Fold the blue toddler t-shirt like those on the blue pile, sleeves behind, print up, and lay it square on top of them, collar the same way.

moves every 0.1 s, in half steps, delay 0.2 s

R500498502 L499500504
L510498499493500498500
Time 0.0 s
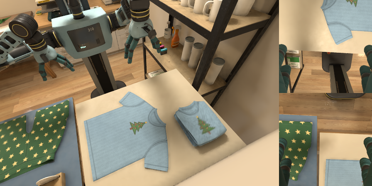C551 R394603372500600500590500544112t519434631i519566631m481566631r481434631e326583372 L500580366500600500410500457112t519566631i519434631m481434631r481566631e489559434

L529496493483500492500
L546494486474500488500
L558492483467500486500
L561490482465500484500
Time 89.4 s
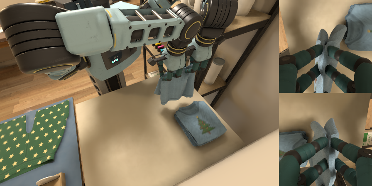C551 R523593345494598516464483592001t520497630i519513631m481518629r481500629e459527302 L548593354494599516535517408002t518508630i519490631m481488632r481505631e557523420

hold
hold
hold
hold
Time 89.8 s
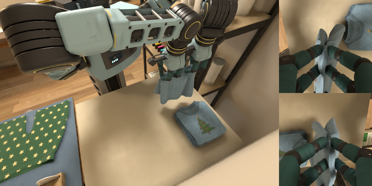C551 R523593345494598516464483592001t520497630i519513631m481518629r481500629e459527302 L548593354494599516535517408002t518508630i519490631m481488632r481505631e557523420

hold
hold
R498498500 L500498500 B500499502
R500498500500502500500 L501498498500502500500 B499496506
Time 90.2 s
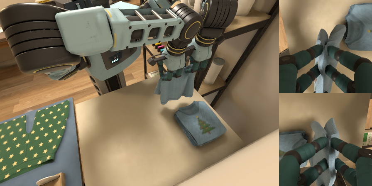C551 R523593345494598516464483592001t520497630i519513631m481518629r481500629e459527302 L548593354494599516535517408002t518508630i519490631m481488632r481505631e557523420

R501498498500504500500 L503500495500504500500 B499493510
R501498498500506500500 L504498491500506500500 B499491513
R503498495500508500500 L505498488500508500500 B498489517
R505500497500510500500 L509500487500510500500 B498487519
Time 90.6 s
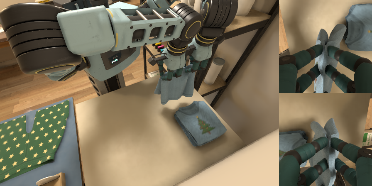C551 R523593345493598516464483592001t520497630i519513631m481518629r481500629e460527301 L548593355494599516536517408002t518508630i519490631m481488632r481505631e555523420

R506500499500510498500 L510500489500510500500 B498486520
R505500497500510498500 L510500489500510500500 B498486520
R505500497500510498500 L510498489500510498500 B498487518
R505498497500508500500 L508498490500508498500 B499489515
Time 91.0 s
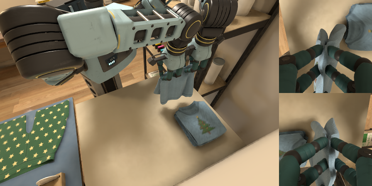C551 R523593345493599516463483591001t520497630i519513631m481518629r481500629e461527298 L547593355493598516536517408002t518508630i519490631m481488632r481505631e550524421

R504498499500508500500 L506498492500506498500 B499492512
L507500494500504500500 B499495509
R500500502
L500500502500502500500
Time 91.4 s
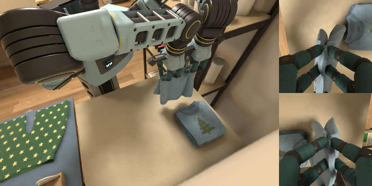C551 R523593345494599516464483592001t520497630i519513631m481518629r481500629e463527296 L547593354494599516536517408002t518508630i519490631m481488632r481505631e545525421

hold
L498498500
hold
hold
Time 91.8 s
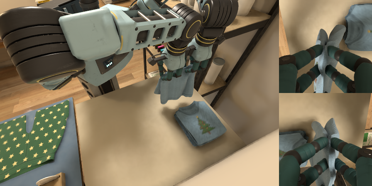C551 R523593345494599516464483592001t520497630i519513631m481518629r481500629e463527296 L548593354494599516535517408002t518508630i519490631m481488632r481505631e545525421

R498498500
hold
hold
hold
hold
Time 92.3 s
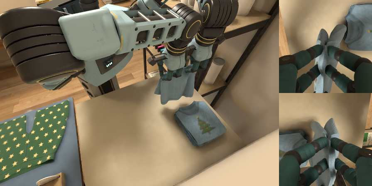C551 R523593345494599516464483592001t520497630i519513631m481518629r481500629e463527296 L548593354494599516535517408002t518508630i519490631m481488632r481505631e545525421

hold
hold
hold
hold
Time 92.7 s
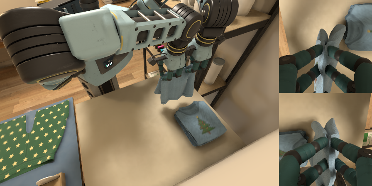C551 R524593345494599516464483592001t520497630i519513631m481518629r481500629e463527296 L548593354494599516535517408002t518508630i519490631m481488632r481505631e545525421

hold
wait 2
R502498501502500501500 L502500501502500501500
R509500502507502502500 L509500504505500503500
R517500504509500502500 L517500504509500504500
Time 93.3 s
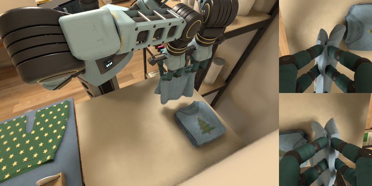C551 R524593345494599516464483592001t520497630i519513631m481518629r481500629e463527296 L548593354494599516535517408002t518508630i519490631m481488632r481505631e545525421

R522502505511500503500 L524502504511500503500
R526504506511500503500 L526504506511500503500
R530506505514500505500 L529506507514500505500
R533506506514498505500 L533506508514498505500
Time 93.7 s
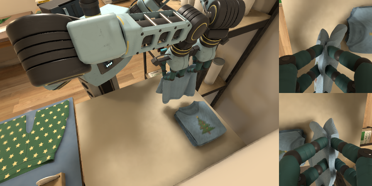C551 R527594346492598521465478591000t520497630i519514631m481518629r481500629e465529296 L551594355492598520534522409002t518508630i519490631m481488632r481505631e546526419

R533508506516498504500 L533508508516498504500
R533512506516498504500 L535512508516498504500
R533514506516500504500 L533514508516500504500
R531518507514500505500 L531516507514500505500
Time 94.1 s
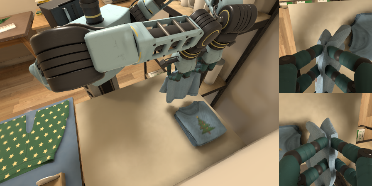C551 R532595347489595528466470589000t520497630i519514631m481518629r481500629e469533297 L556595356489595528534530411002t518507630i519489631m481488632r481505631e547529415

R529520507511500503500 L527520508514500505500
R524522506511500503500 L524522506511498503500
R520522505509500502500 L520524505509498502500
R511518503 L511518503
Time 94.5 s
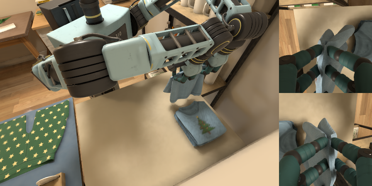C551 R537598348486593535467463586000t520497630i519514631m481518629r481500629e474539298 L561598357486593535533538414002t518507630i519489631m481488632r481505631e548532411

Rr500533470
Rm500463477 L500502502502500500500
hold
hold
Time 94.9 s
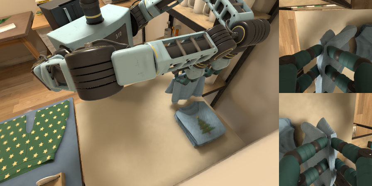C551 R540600348485591538467460585000t520497630i519514631m481518630r481501629e477542299 L564600358485592537533540415002t518507630i519489631m481488632r481505631e549534409

hold
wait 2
R496498499 L496498499
hold
hold
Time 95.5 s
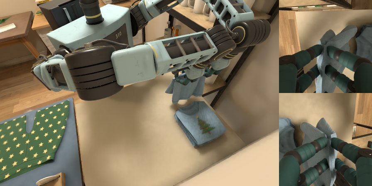C551 R540600348485591538467460585000t520497630i519514631m481518630r481501629e477542299 L564600358485591538533541415002t518507630i519489631m481488632r481505631e549535409

hold
hold
R498510499 L498510499
R499522496 L499522496
R501530489 L501532489498500499500
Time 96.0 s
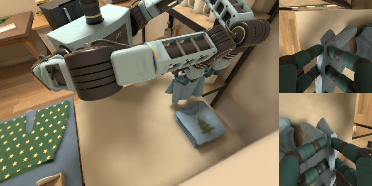C551 R539600348485592538467460585000t520497630i519514631m481518630r481501629e477542299 L564600358485591538533541415002t518507630i519489631m481488632r481505631e549535409

R504534483498498499500 L506534482495500497500e513530486
R507534471493498498500 L510534473493500498500
R509532465491500496500 L511532464491500496500
R513532455488500495500 L513532455488500495500
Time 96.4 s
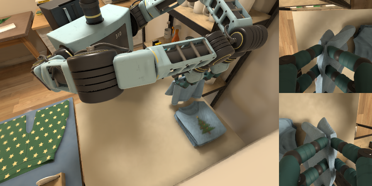C551 R540604347485592537467460585000t520497630i519514631m481518630r481501629e477544298 L564604356485592537533540415002t518507630i519489631m481488632r481505631e550537407

R516532448488500495500 L518532448488500495500
R521534443486500493500 L519534444486500493500
R521536439484500494500 L522538441484500494500
R521540439482500492500 L522540441481500490500e505542470
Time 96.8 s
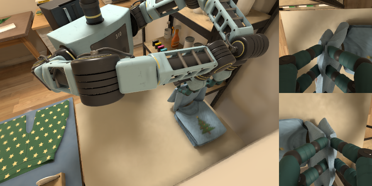C551 R542610340487594532466465587000t520497630i519514631m481518630r481500629e478546297 L567610349487594533534535413002t518507630i519489631m481488632r481505631e551541403

R521542439479500491500 L521544439477500491500e506544474
R521544439477498489500 L521546439475498490500e505542478
R521546439477498489500 L521548439475498490500
R521548439477500489500 L523548438477500489500
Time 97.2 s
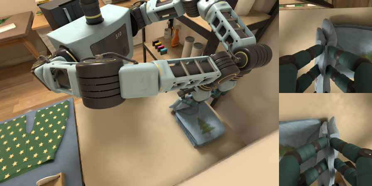C551 R546616330490597524465474590000t520497630i519514631m481518629r481500629e479548297 L571616340491597524535526410002t518507630i519489631m481488632r481505631e551547398

R521548439479500491500 L522548441479500489500
R520546441479500491500 L522546443479500489500
R519544444477500489500 L519544446477500489500
R518540448477500489500 L518540448477500491500
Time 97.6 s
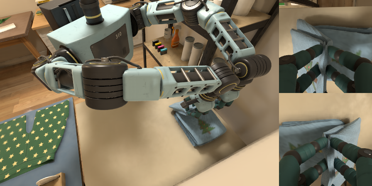C551 R550624320495599512464487592000t520497630i519513631m481518629r481500629e480551298 L575624329495599512536513408002t518507630i519489631m481488632r481505631e551553393

R517536452479500491500 L517536452477500491500
R514532457479500491500 L516532457479500491500
R511526464482498492500e507518502 L513526464481500490500
R506518476e506516500 L508516475486500493500
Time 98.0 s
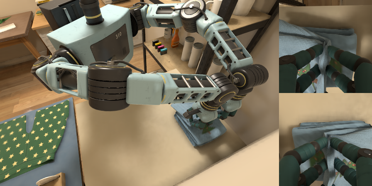C551 R554631311500600501464499593000t520497630i519513631m481518629r481500629e481553299 L578631321499600501536501407002t518508630i519490631m481488632r481505631e550559390

Re502510500 L503508489
R499502496495500497500
hold
hold
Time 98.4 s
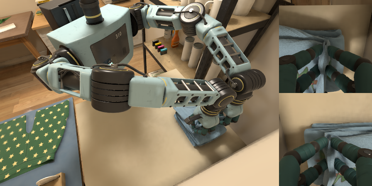C551 R556635306503600493463507593000t520497630i519513631m481518629r481500629e482555299 L580634316503600493536492407002t518508630i519490631m481488632r481505631e550561389

hold
R501506489496500499500 L501506489495498497500
R507512480493500498500 L505512480493498496500
R510516473489500497500 L510516473489500497500
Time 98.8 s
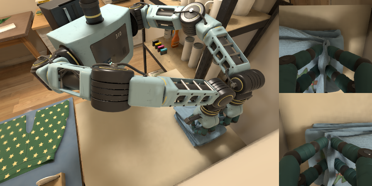C551 R556635306503600492464509593000t520497630i519513631m481518629r481500629e482555299 L580635316503600492536492407002t518508630i519490631m481488632r481505631e550561389

R509518471488500495500e506524500 L511516470488500495500
R509516471488500495500e503526497 L510516473488500495500
R506514476e503526495 L506514476
R504508483e503522497 L504508484
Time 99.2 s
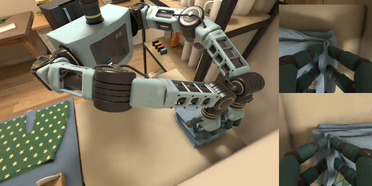C551 R557637303505599488464513592000t520497631i519513631m481518629r481500629e483557300 L582637312504599488536487408002t518508630i519490631m481488632r481505631e549564387

Rm500464478
R499504496498498499500 L500502498498500499500
L500502500
hold
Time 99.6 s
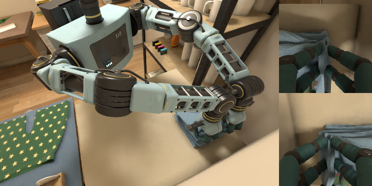C551 R558639299506599485464516592000t520497631i519513631m481518629r481500629e483560299 L583639309506599485536484408002t518508630i519490631m481488632r481505631e548566385

hold
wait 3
R498498499i500459470 L500498498t501474483i500540469r500461467
R499496496t498518488i500468480m500472486r500524481 L500496498t501482489i500531479m500533478r500471478
R499494496t499499497i500489494m500488497r500500496 L499494496t501499497i500509494m500511493r500494494
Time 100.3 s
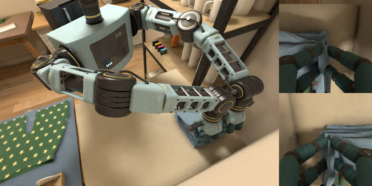C551 R559639299507599484464517592000t520497631i519513631m481518629r481500629e483560298 L583639308506599484536483408002t518508630i519490631m481488632r481505631e548567385

R499496496t499485500i500506499m500501501r500482501 L499494496t501511501i500491500m500493499r500513500
R501496496498500499500t499483500i500509500m500504502r500480501 L501494496498500499500t501513501i500488500m500490499r500515500
R500494494496500499500t499483501i500511501m500506502r500481501 L501494496496500499500t501513502i500487501m500488501r500516501
R500494494495500497500t499492501i500507502m500506502r500489501 L501494496495500497500t500506501i500492501m500493501r500509501
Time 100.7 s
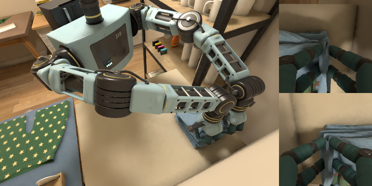C551 R559638299506599484464517592004t519492630i519512630m481516629r481493630e483559298 L583638308506599484536483408006t518511629i519490630m481488630r481509630e547567384

R500492494493500498500t500499501i500502501m500505502r500497501 L499492496493500498500t500501500i500497500m500498500r500503500
R499490496m500502501r500501501 L499490496t500498500i500499500r500499500
R499486496m500499500r500502500 L500486498m500501500
R499480496498500499500r500502500 L500480498498500499500t500499500i500501500
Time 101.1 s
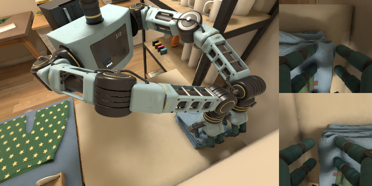C551 R559637297507598482464520591028t518477631i519521631m481522631r481477631e483559299 L584637307507598482536480409028t519523631i519479631m481478631r481522631e547566385

R500474498496500499500 L498472499496500499500
R498464499495500497500 L498464500495500497500
R496458501495500497500 L497458503495500497500
R497450503 L497450505
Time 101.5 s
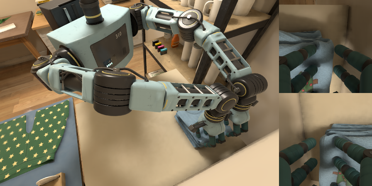C551 R560635296508598480464522591026t519479631i519521631m481521631r481479631e482557299 L584635306508598480536478409026t519521631i519479631m481479631r481521631e548565385

R494446508 L494446508
R493440512 L493442512
R491442515 L492442517
R493456512 L491456515
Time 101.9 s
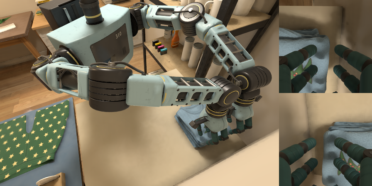C551 R559628297509597478464524590026t519479631i519521631m481521631r481479631e481553298 L584628306509597478535476410025t519521631i519479631m481479631r481521631e549560388

hold
R497490505 L495490505
hold
hold
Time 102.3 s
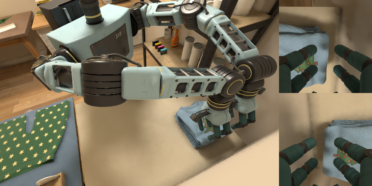C551 R559620299509597478464524590026t519479631i519521631m481521631r481479631e480549299 L583621308509597478535476410025t519521631i519479631m481479631r481521631e550555391

hold
hold
hold
R478492512502500501500t500489500i500512500m500511500r500488500 L500496523506500500500t500512500i500488500m500488500r500512500
R460486521507500504500t500477500i500523500m500523500r500477500 L500496541515498500500t500524500i500476500m500476500r500524500
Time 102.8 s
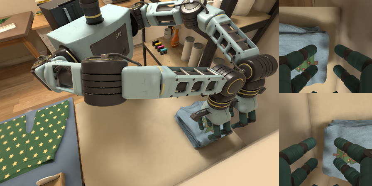C551 R559620299509597478464524590026t519479631i519521631m481521631r481479631e480549299 L583620308509597478535476410025t519521631i519479631m481479631r481521631e550555391

R446480530512500505500t500471500i500529500m500529500r500471500 L500494558521498501500t500523500i500476500m500476500r500523500
R440478532514500505500 L498494566523498500500i500483500
R438478532514502507500t500489499 L501492568525498502500
R438478532514500507500m500506499 L501492568525498502500
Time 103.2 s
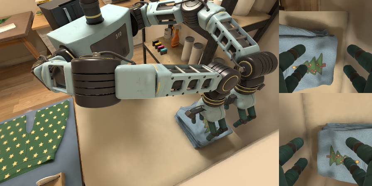C551 R553618302508598481464520591071t519455632i519543632m481542632r481457632e477546296 L583620314509598485536483408067t519543631i519459631m481459631r481541632e551554393

R439478534514500507500 L501494568525498502500
R437478535514500507500 L501494568525498502500
R437476535514500507500i500501500 L501494568527498501500
R437476535516500506500 L501494568527498501500
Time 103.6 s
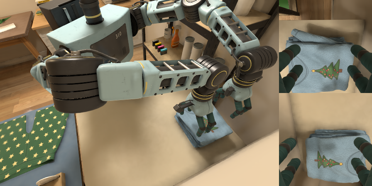C551 R544615307505599488464513592086t519448631i519551631m481551631r481449631e471541292 L584619325508600498537495407075t519546631i519454631m481454631r481545631e552551397

R439476534514500507500e466482480 L501492568527500499500
R441480534514500507500e469484483 L502494564525500500500
R457484525 L500496548e506502509
R475490515507500504500 L499496527511498501500e505510503
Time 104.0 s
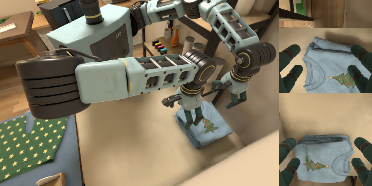C551 R534612313502600496463505593087t519448631i519551631m481552631r481449631e465538288 L584618336508599512538508408075t519546631i519454631m481454631r481545631e553549400

hold
hold
R496500501 L499500502
hold
